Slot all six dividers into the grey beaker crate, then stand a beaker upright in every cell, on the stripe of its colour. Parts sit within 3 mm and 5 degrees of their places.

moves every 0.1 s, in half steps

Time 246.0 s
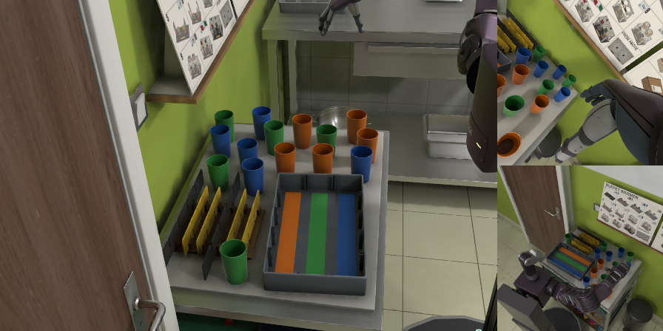C535 R555653605500600500400500503081t513490603i518589604m503590605r489590602l476588586e640589590

R499500498
hold
Ri501500500r500491501l500498501
Rm501500500r500464495l502480506
Ri502500500m502500500r502446473l505455497
Rr502455456l506448474
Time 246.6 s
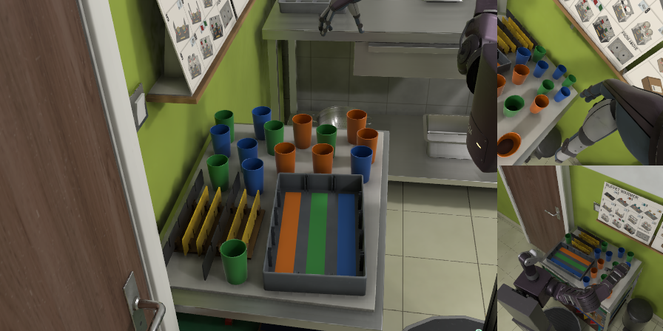C535 R555653605500600500400500503081t513490603i519589604m504590605r489555597l478567591e640590590

Rl504465460
Rr501496480
Rl500499487
Rr500500498l501500498
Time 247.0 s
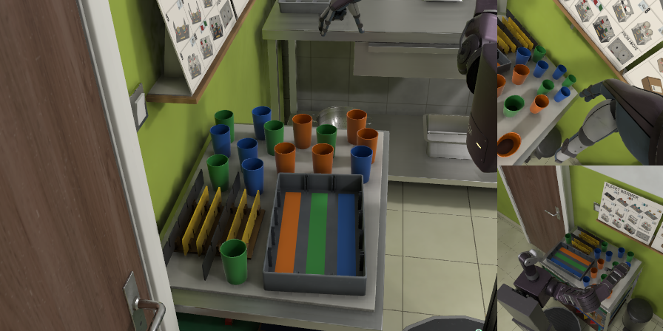C535 R555653605500600500400500503081t513489603i520589604m505590605r492533560l482532553e640590590

R498496496r500501496l500501497
R498486496r500500498l501500498e501488502
R499470498r500500498e501472502
R499456498r500500499l500500499e501460502
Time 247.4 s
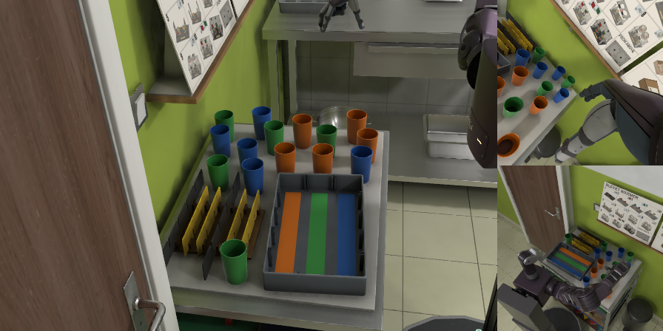C535 R555649605500600500400500503081t513489603i520589604m505590605r492533557l483532551e640587590

R501448497e502456499
R500448496e502456499
R498452496e501458502
R499456498e499458503
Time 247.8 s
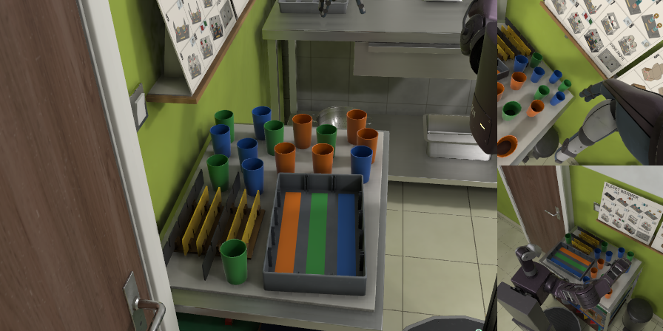C535 R555639605500600500400500503081t513489603i520589604m505590605r492534556l482533550e640578589

R499454498e501456502
R499454498e501456502
R498454496e499458503
R498456496e499458503
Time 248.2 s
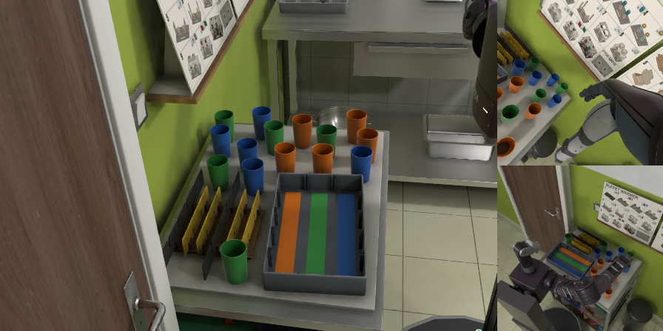C535 R555629605500600500400500503081t513489603i520589604m505590605r492534556l482533550e640569589

R499456498e501458502
R501458497e501458502
R501458497e501458502
R498458496e499458503
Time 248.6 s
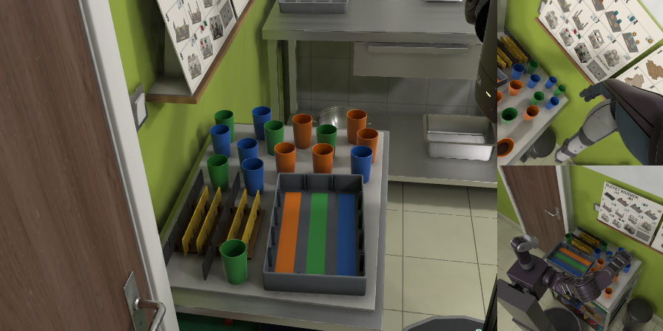C535 R556621605500600500400500503081t513489603i520589604m505590605r492534556l482533550e640560589

R498464496e498460505
R498476496e498468505
hold
R499498498
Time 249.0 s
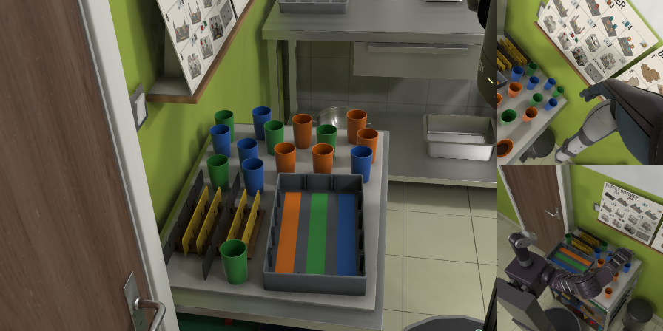C535 R555617605500600500400500503081t513489603i520589604m505590605r492534556l482533550e640553590

hold
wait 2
R498498496
R489500492500496504500
R470506483497490512500e489514519
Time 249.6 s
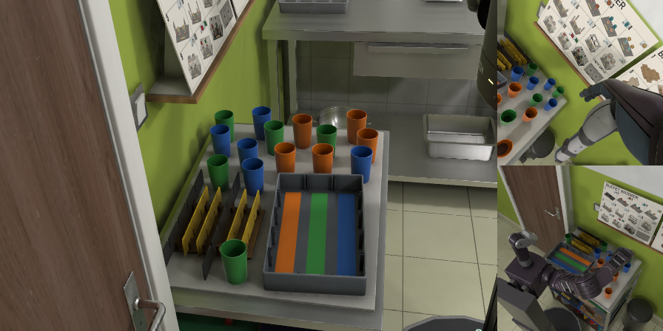C535 R555617605499600500400499502081t513489603i520589604m505590605r492534556l482533550e640554590

R446510470495482522500e479524530
R423512459491478533500e471536542
R406512449490478544500e464552555
R395510445490482553500e459568563
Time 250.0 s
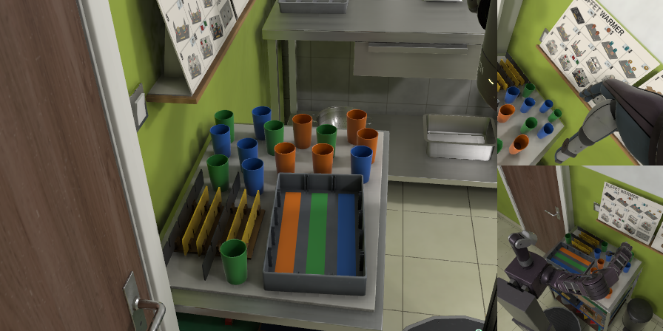C535 R540619597479597493403478489081t513489603i520589604m505590605r492534556l482533550e634560597

R393508451490490560500e455584565
R400508465489504561500e455600565
R412514486491520555500e458616562
R429526509493536545500e464626555
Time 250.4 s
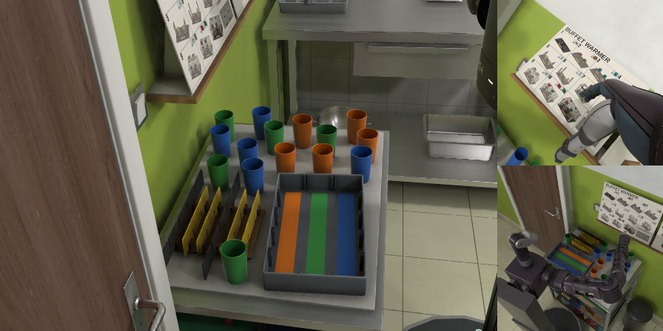C535 R519620591443581488419442492081t513489603i520589604m505590605r492534556l482533550e625578610

R451550532493550528500e468636544
R476576547494558507500e475640532
R504616560492562482500e485642520
R537660569483562455500
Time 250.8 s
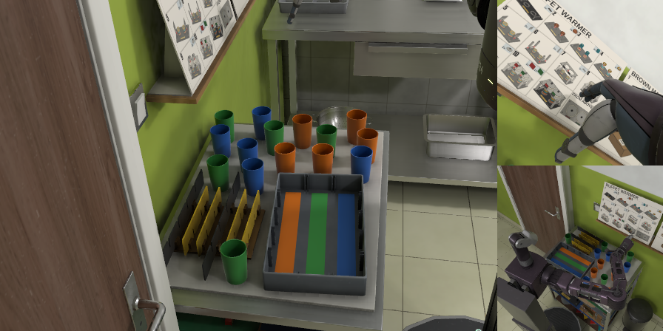C535 R513635601437577508426437524081t513489603i520589604m505590605r492534556l482533550e620605616

R566686562477556436500
R589686544474548430500
R596658521476534434500e520592491
R589620507478524444500e525594488
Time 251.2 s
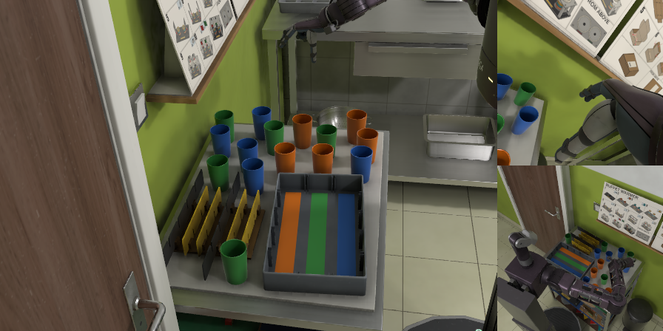C535 R529671610478597508420477556081t513489603i520589604m505590605r492534556l482533550e620619616

R579590503481516456500e526566490
R546546498490508474500e511524495
R518518496
hold
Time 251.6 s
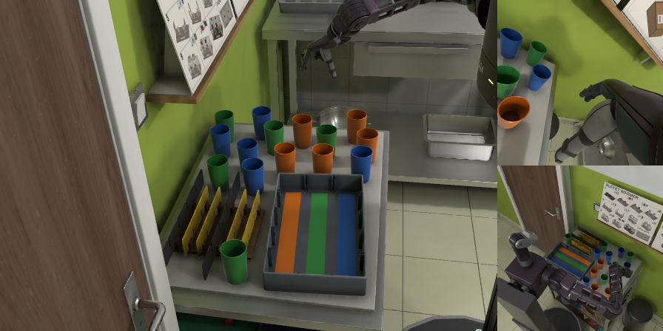C535 R541684610500600500423500563081t513489603i520589604m505590605r492534556l482533550e624629614

hold
hold
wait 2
R498498496
R497496495
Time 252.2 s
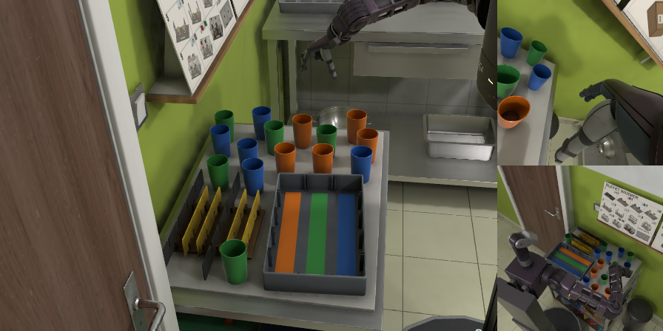C535 R541684610500600500423500563081t513489603i520589604m505590605r492534556l482533550e624629614

hold
hold
hold
B501501504
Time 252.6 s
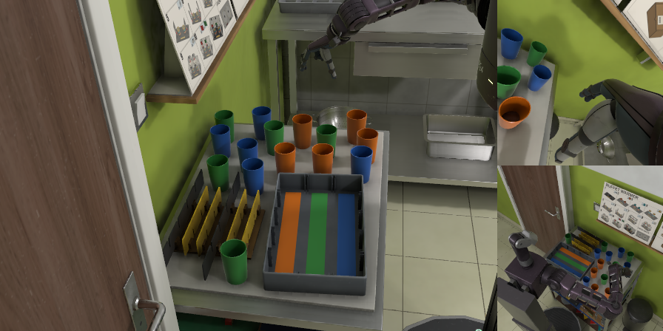C535 R541683610500600500423500563081t513489603i520589604m505590605r492534556l482533550e624629614

B502504515
B505509530
B507514545
B510519558
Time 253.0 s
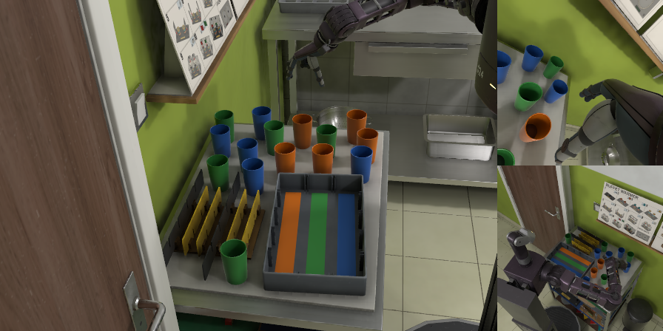C535 R528683595500600500417500555081t513489603i520589604m505590605r492534556l482533550e612629609

B511521566
B511523571
B511523572
B510522570
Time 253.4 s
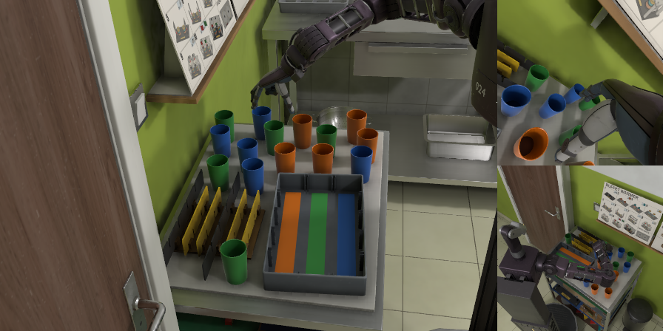C535 R505683559500600500407500537081t513489603i520589604m505590605r492534556l482533550e586629592

B509519563
B508516551
B507512538
B504507523
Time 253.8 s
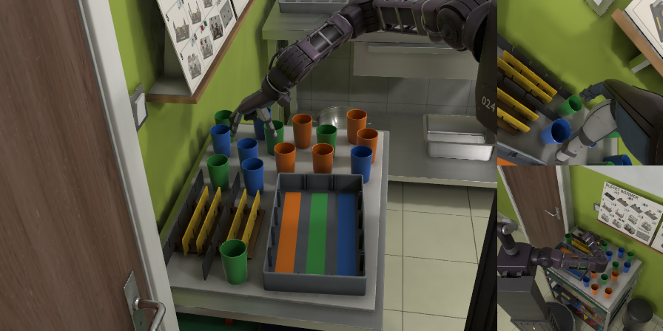C535 R495683533500600500403500523081t513489603i520589604m505590605r492534556l482533550e568629575

hold
hold
hold
hold
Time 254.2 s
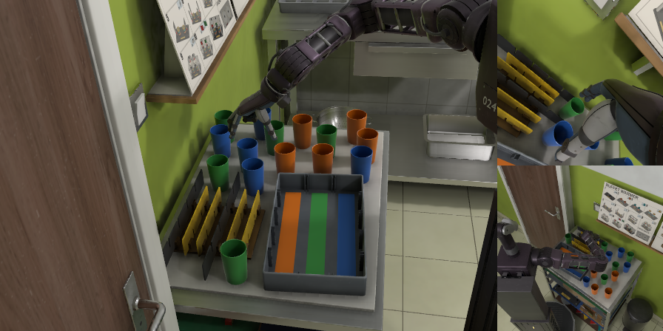C535 R495683533500600500403500523081t513489603i520589604m505590605r492534556l482533550e567629573

hold
hold
R501500497
hold
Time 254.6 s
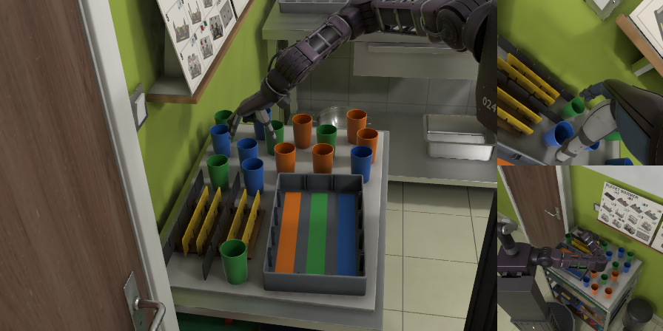C535 R495683532500600500403500523081t513489603i520589604m505590605r492534556l482533550e567629573

hold
hold
hold
R490506493t500509501i500488501m500491500
R476516487501500502500t500512501i500485501m500488500
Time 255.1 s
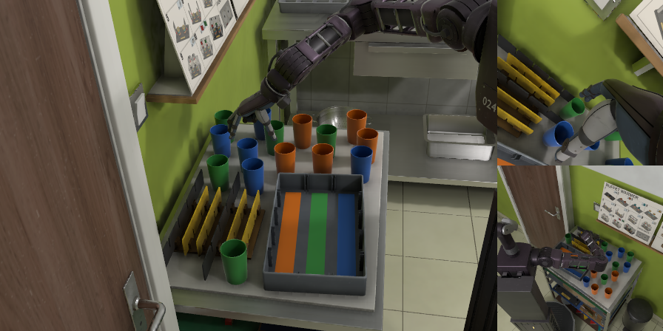C535 R494684532500600500403500523081t513491604i520586605m505588605r492534556l482533550e567630573

R454530477502500504500t500512501i500487500m500488500
R436542468501500506500t500512500i500489500m500488500
R423550459501498506500t500512500i500488500m500488500
R421554458503498505500t500513500i500488500m500488500
